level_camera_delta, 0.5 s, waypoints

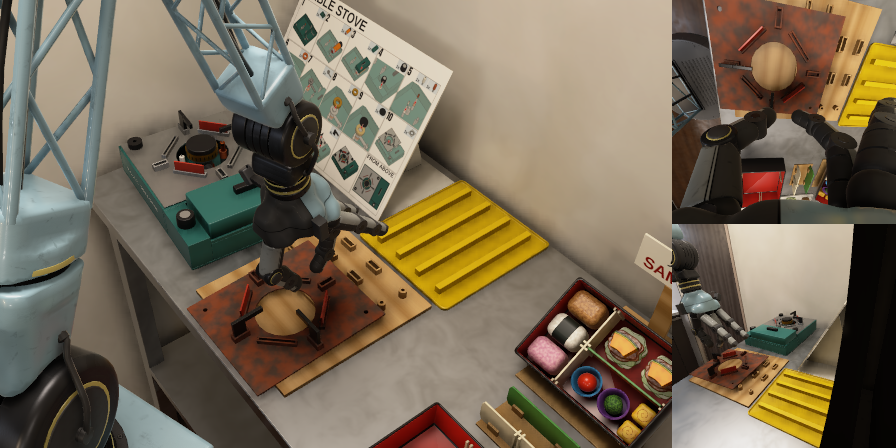R -41 824 796, 10 99 10, 74 -14 66, 20, tips 0 -23 176, 30 120 161, 0 21 178, -30 125 157. Camera 969, 0 68 74, 100 -1 0

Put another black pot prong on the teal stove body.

R512551466499508500501t500500500i500502498m500500500r500499501
